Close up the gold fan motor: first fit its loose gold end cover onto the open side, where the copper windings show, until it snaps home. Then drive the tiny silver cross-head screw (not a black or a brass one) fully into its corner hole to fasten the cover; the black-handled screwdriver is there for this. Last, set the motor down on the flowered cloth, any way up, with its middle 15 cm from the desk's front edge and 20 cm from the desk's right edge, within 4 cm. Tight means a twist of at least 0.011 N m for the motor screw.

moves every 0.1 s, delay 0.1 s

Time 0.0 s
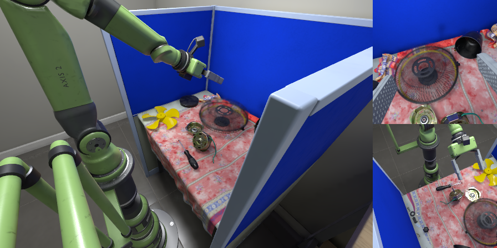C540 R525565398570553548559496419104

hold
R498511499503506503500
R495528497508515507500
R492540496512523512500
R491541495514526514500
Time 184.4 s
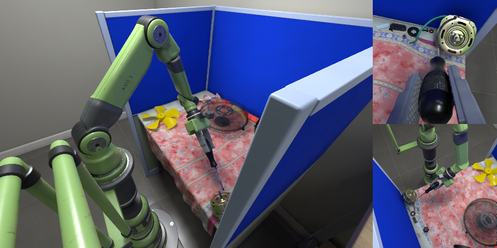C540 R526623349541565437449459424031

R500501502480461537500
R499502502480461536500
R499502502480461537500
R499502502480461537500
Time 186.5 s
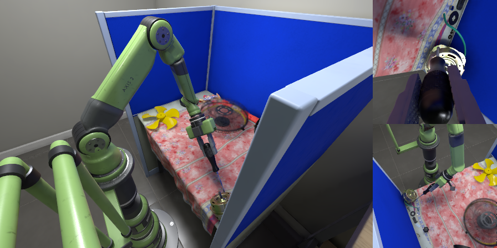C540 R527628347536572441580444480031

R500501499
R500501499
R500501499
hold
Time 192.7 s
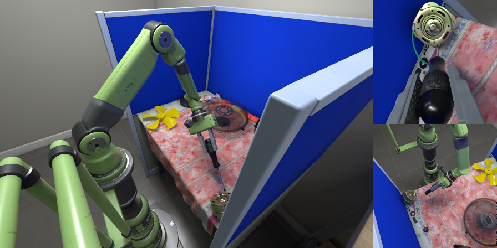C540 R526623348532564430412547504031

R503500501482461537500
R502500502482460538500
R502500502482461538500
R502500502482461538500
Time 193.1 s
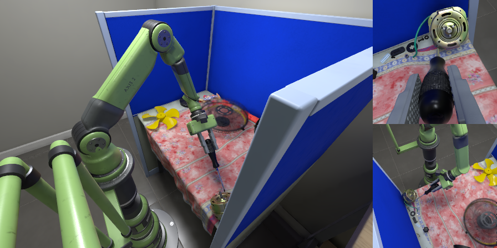C540 R527623348536564432414494449031

R502501502482461537500
R501502502482460538500
R501502502482461538500
R500502502482461538500
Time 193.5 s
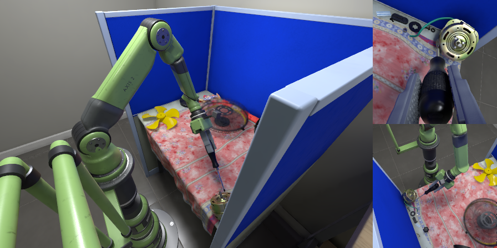C540 R528624349538567436466445423031

R499502502482461537500
R499502502482460538500
R498502501482461538500
R498501501483464535500
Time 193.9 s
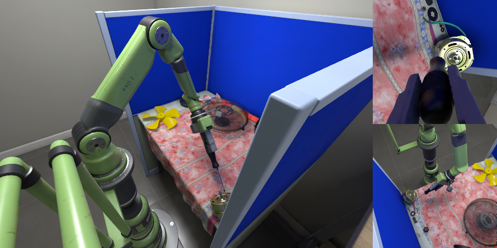C540 R528625350536570439546430446031

R499501501489476523500
R500500501495489510500
hold
hold
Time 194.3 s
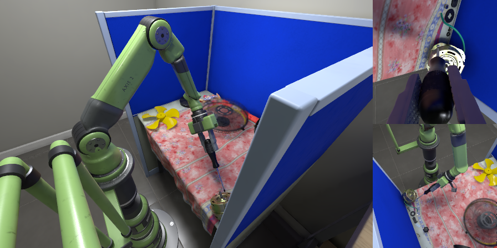C540 R528625350534572439575441472031

R501503497500500500500
R503506495
R503507493
R503505494
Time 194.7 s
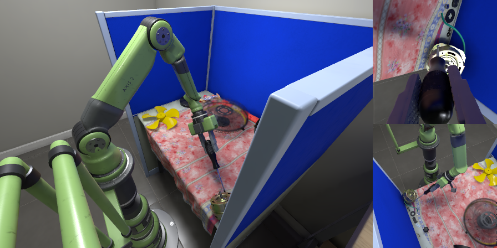C540 R528626349534572439575441472031

R502504495
R502503497
R501502498501502498500
R501501498502506495500
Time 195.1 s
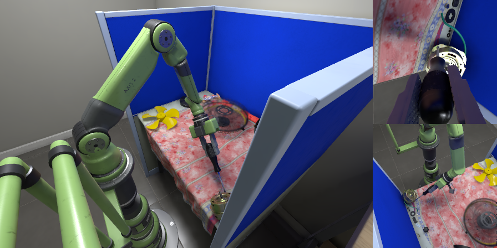C540 R529628347534572439575441472031

R501500499507516485500
R502500498512527475500
R501499498516535467500
R501499498517538464500
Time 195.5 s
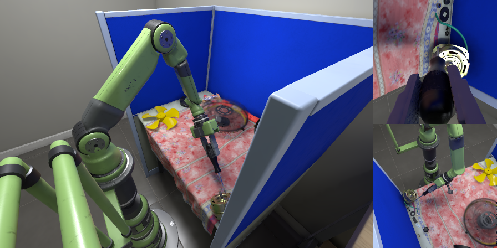C540 R530628347535571439556432453031

R500499498518540462500
R500498497519540462500
R500498497519540462500
R499499497519540462500
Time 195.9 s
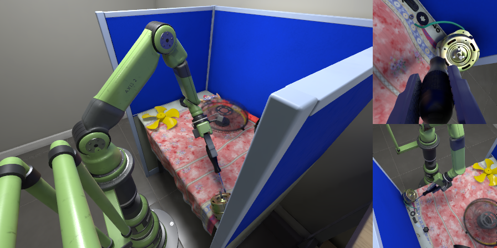C540 R530627346538567436488435425031

R499499498519540462500
R498499497519540462500
R498499498519540462500
R498500498519540462500
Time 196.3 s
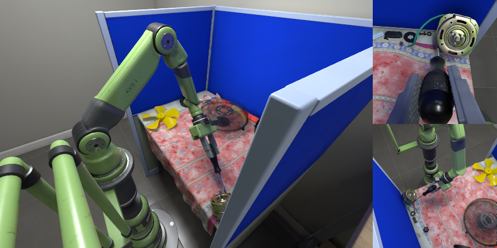C540 R530627345537564433426477437031

R497501498518540462500
R497501499518539462500
R497501499518539463500
R497501499519540462500
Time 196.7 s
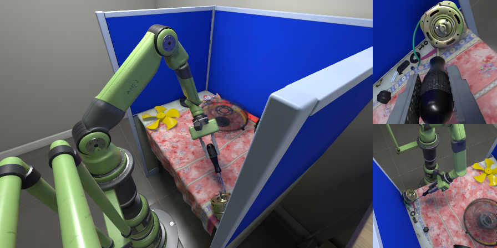C540 R529627345533563430407533485031

R498502500519540462500
R498503500519540462500
R498503501518540463500
R498503501519539462500
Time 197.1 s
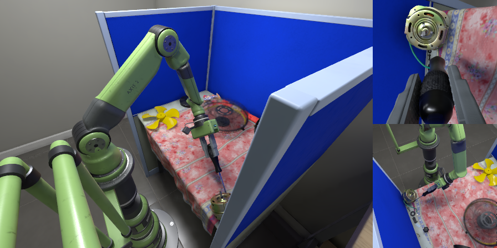C540 R528627345529565430443570542031

R499503501519539462500
R499502502519540462500
R500502502519540463500
R501502502519540462500
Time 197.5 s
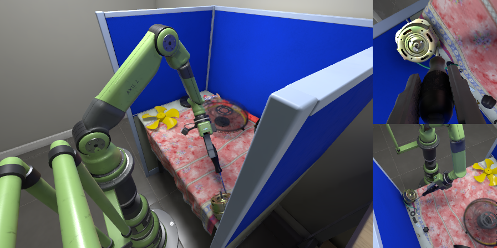C540 R527628345527568432512567573031

R501502502519540462500
R502502502518540462500
R502501502518539462500
R503501501519540462500
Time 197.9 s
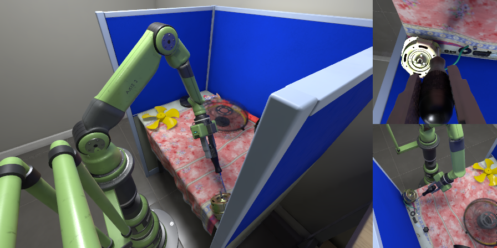C540 R528629346527571436575526561031

R503500501519540462500
R503500501517537465500
R501500500511525476500
hold
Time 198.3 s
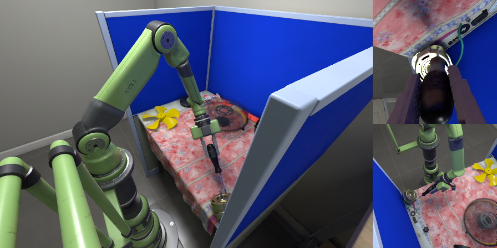C540 R529629347531573438595472514031

hold
hold
R499497503
R498495505499499503500
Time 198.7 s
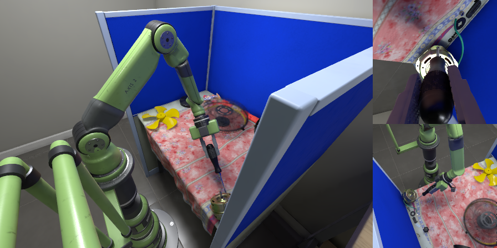C540 R529629347532572439593462504031

R500494507494489514500
R503495506488478528500
R503496505485468536500
R499497503484464538500
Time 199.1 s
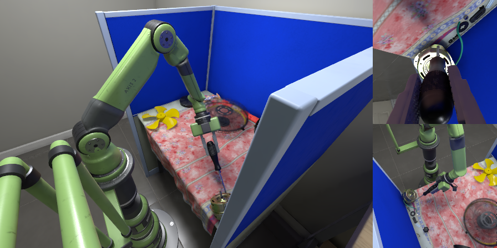C540 R529627349527573437596480518031

R497497501484461539500
R497497500484461539500
R498496499484460539500
R498497499485461539500
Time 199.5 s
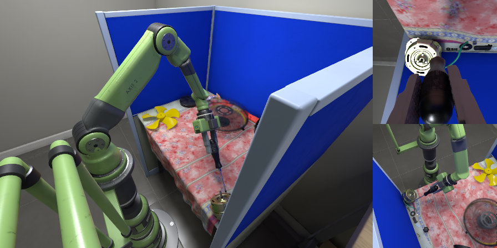C540 R528626349522571433571535561031

R499497499484460539500
R500497499485461539500
R500497498484461539500
R501498498484461539500
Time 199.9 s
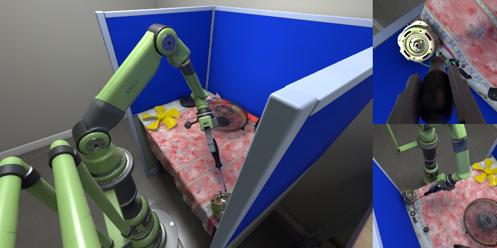C540 R528624349522568430506570571031

R501498498484460539500
R502498499485461539500
R503498499485461539500
R503498500484461539500
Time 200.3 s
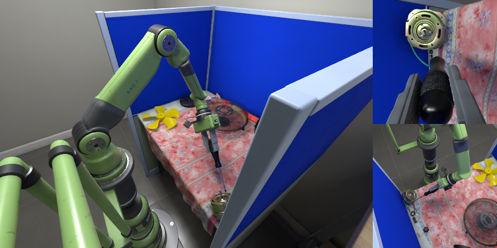C540 R528624348525565428437567539031

R502499500484460539500
R502499501485461539500
R503499501485461539500
R503499501485461539500
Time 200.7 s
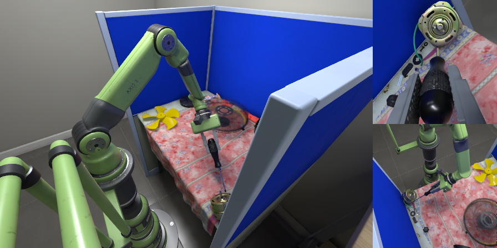C540 R529623348529564429405526485031

R503500501484461538500
R502501502484461538500
R502501502484460539500
R502501502485461539500
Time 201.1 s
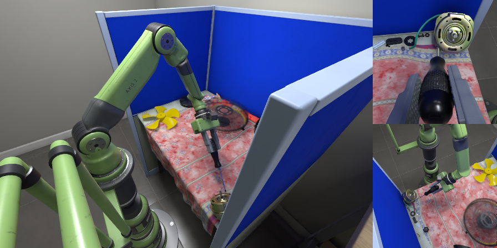C540 R530623349532565431427471438031

R501502502485461539500
R500502503485461539500
R499502502484460539500
R499502502484461539500
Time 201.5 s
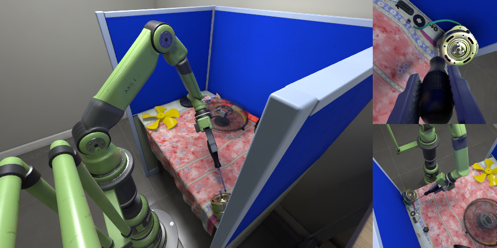C540 R531624350533568435491433426031

R498502501484461539500
R499502502486463537500
R499501501491475524500
hold
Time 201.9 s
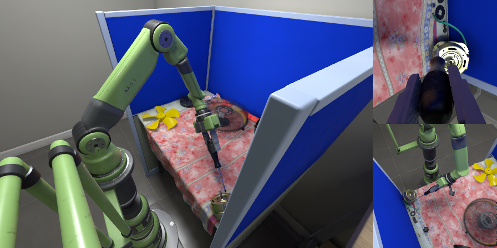C540 R530625350531571437560434455031

R500500500499498502500
hold
hold
hold
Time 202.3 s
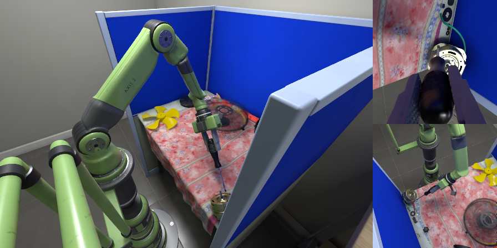C540 R530625351530572437570439463031

R501502497
R502505494
R503506492
R503506494
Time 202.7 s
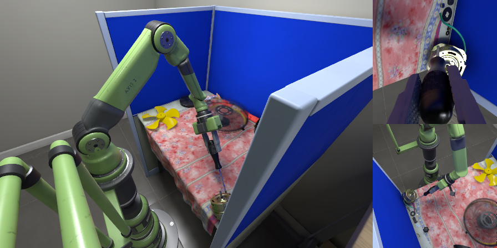C540 R531626349530572437570439463031

R502504496
R501503497
R501502497500502498500
R501502497502506494500
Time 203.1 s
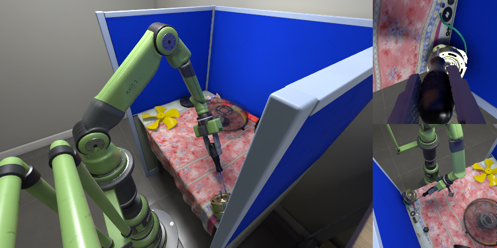C540 R531628347530572437570439463031

R501500498506516484500
R501499498510527474500
R501498498514535466500
R501498498515538463500
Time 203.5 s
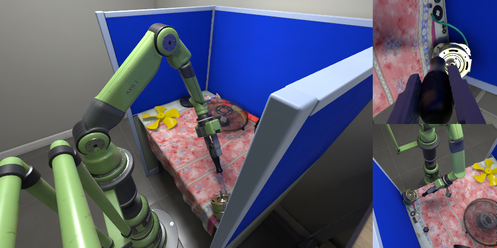C540 R532628347532570436541429443031

R500498498516540461500
R500498498516540461500
R500498498516540461500
R499499498516540461500
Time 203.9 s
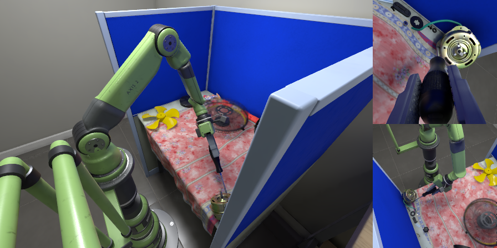C540 R532627346534567434468442425031

R498499498516540461500
R498499498516539461500
R498500498516540461500
R498500498516540461500
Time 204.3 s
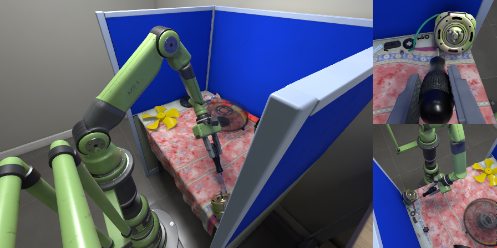C540 R532627345532564430414488450031

R497500499516539461500
R497501499516540461500
R497501500516540461500
R497502500516540461500
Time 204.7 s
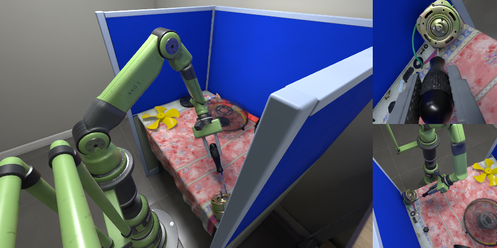C540 R531627345527564428410543504031

R497502500516539461500
R498502501516540461500
R499502501516540461500
R499502501516539461500
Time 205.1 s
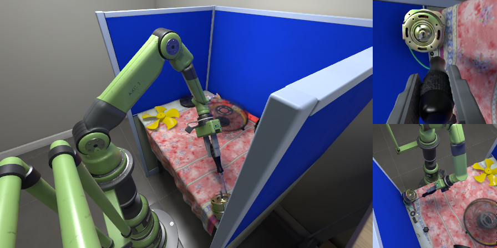C540 R530627345523566429458573554031

R499503501516540460500
R500503502516540461500
R501502502516540461500
R501502502516539461500
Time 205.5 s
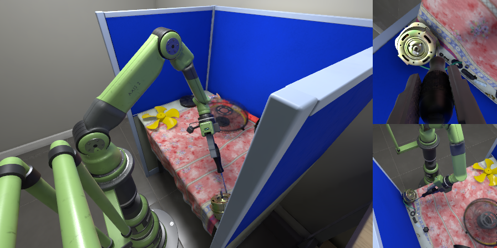C540 R530628346522569431531562572031

R501502502516539461500
R502501502516539461500
R503501501516540461500
R503500501516540461500
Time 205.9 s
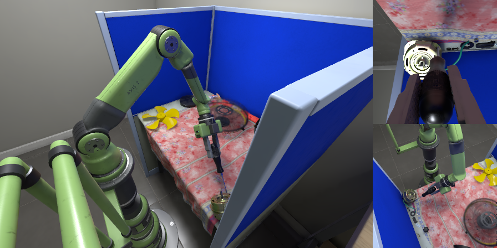C540 R530629346524572435586515548031

R503500501515540461500
R503500500515538463500
R502500500510525475500
hold
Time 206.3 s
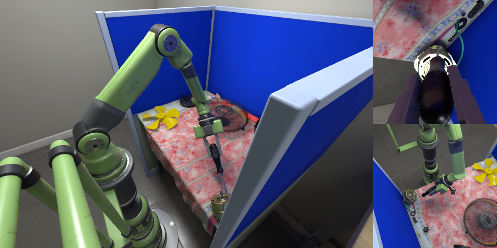C540 R531629347527573437593463498031

hold
hold
R499497503
R498495506499499503500
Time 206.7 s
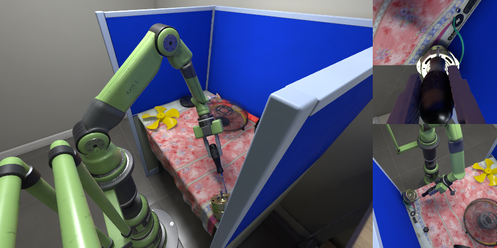C540 R531629347528572437591459493031

R500494507495490515500
R504496506490478528500
R503497504487468537500
R499497502486463539500
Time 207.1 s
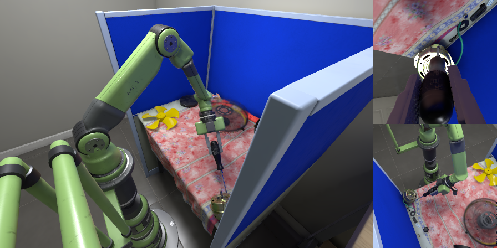C540 R532627349522573435598483513031

R497497501487461539500
R497497500487461540500
R498497500487461540500
R498496500487461540500
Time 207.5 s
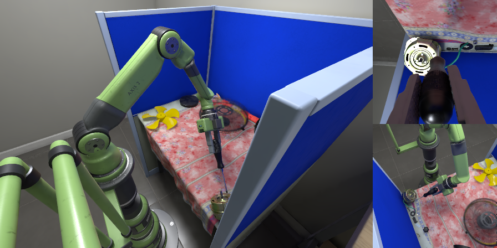C540 R531626350518571432573537558031

R498496499487461540500
R499497498487460540500
R500498498487460540500
R501498498487461540500
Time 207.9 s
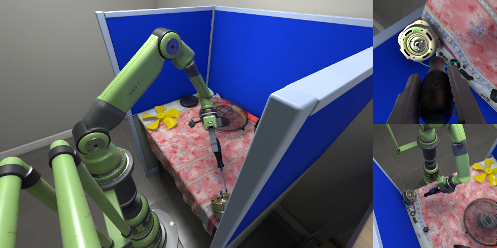C540 R530624349517568429506571570031

R501498499487461540500
R502498499487461540500
R502498499487460540500
R503498499487461539500
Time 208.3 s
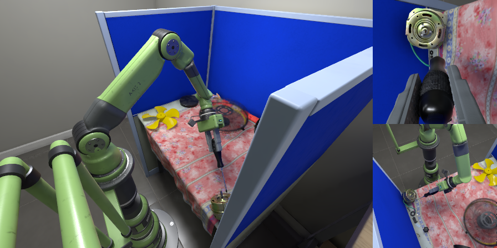C540 R531624349520565427437566541031

R503498500487460540500
R503499500487461540500
R502499500487461540500
R503500501487461540500
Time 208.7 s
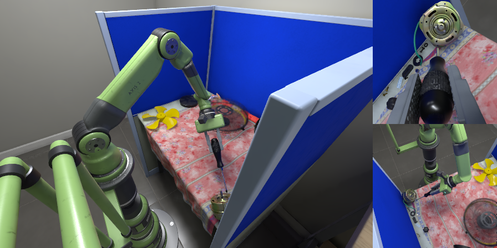C540 R532623348524564427403523488031

R503500501488461540500
R502501502487461540500
R502501501487461539500
R502501502487460540500
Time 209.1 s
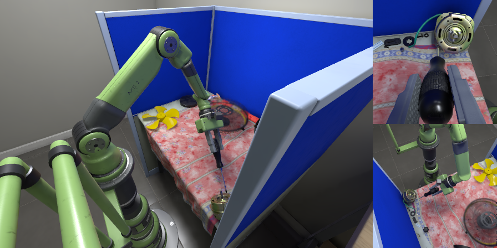C540 R533624349528565429425468442031

R501501502487461540500
R500502503487461540500
R500502502487461540500
R500502502487460540500
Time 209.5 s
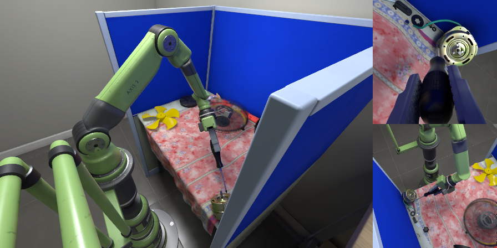C540 R533624350529568433490432427031

R499502502488461540500
R498502502488463537500
R499501501492476525500
hold
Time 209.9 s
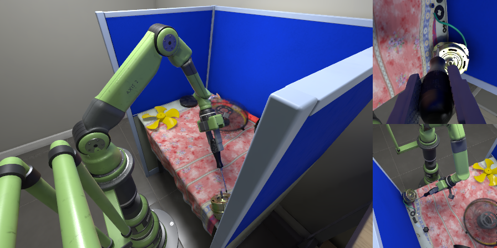C540 R533625350527571435558434452031

R500500500499498502500
hold
hold
R501502497
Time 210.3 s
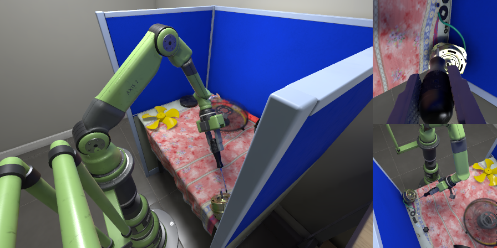C540 R533625350526571435563436456031

R503505494
R503506492
R502506493
R501504495
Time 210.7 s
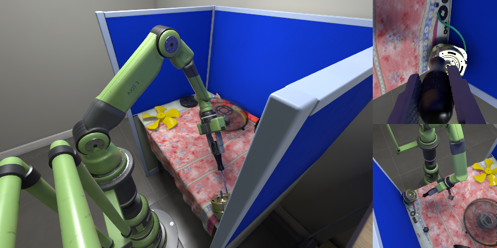C540 R534627348526571435563436455031

R501503497
R501502498501502498500
R501502498502506495500
R501501498505516484500
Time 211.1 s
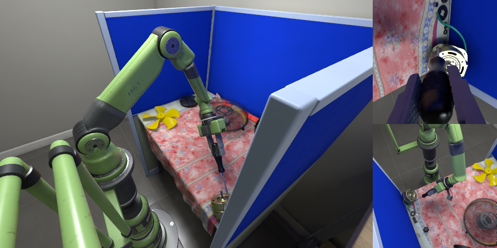C540 R534628347526571435561435454031

R501500498509527474500
R501498498512535465500
R501498498513538462500
R500498498513539460500
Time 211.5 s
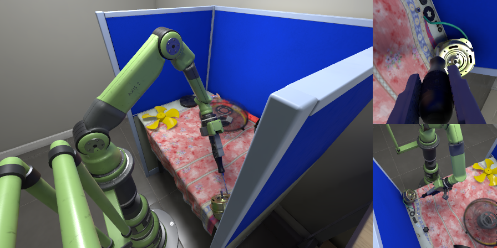C540 R535628346528569434514429431031

R500499498513540460500
R499499497513540460500
R499499497513540460500
R498499498513539460500
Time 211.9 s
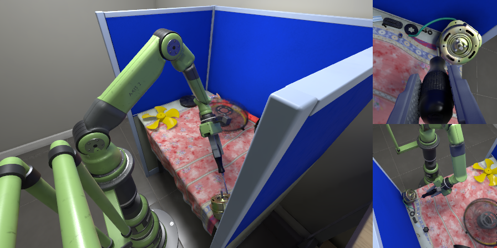C540 R535627346529566430443454432031

R498499498514540460500
R498499498514539460500
R497500498514540460500
R497501499513540460500
